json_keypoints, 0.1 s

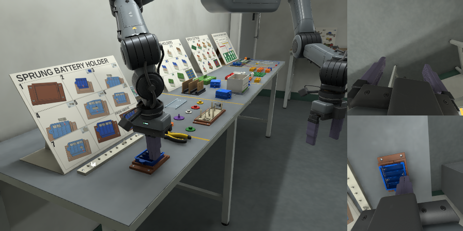R 388 -546 43, -6 8 -99, 79 62 0, 0. L 494 -17 38, 0 0 -100, 0 -100 0, 94. Base. Camera 1026 -761 400, -86 37 -34, 40 92 -1
{"right": {"points": [395.2, -555.7, 162.2, 379.7, -552.3, 42.9, 395.4, -540.0, 42.8]}, "left": {"points": [494.4, -17.5, 157.7, 494.5, -74.5, 37.7, 494.4, 39.5, 37.7]}, "base": [0.0, 0.0, 0.000]}

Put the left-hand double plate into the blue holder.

{"right": {"points": [387.7, -547.4, 161.9, 378.2, -551.2, 41.9, 393.9, -538.8, 41.9]}, "left": {"points": [493.7, -17.6, 157.3, 493.7, -74.6, 37.3, 493.7, 39.4, 37.3]}}
